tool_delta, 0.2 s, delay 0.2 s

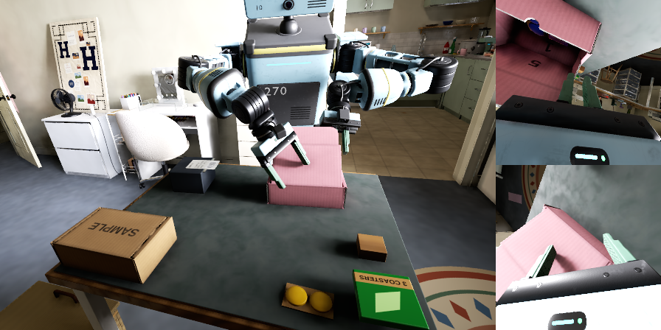R 102 307 586, 50 86 -9, -73 36 -58, 90. L 256 286 676, -16 62 -77, 99 15 -8, 18. Base. Camera 419, -3 43 90, 100 6 0

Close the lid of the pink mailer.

R489498512500500500501 L488521477507531482542 B500500500
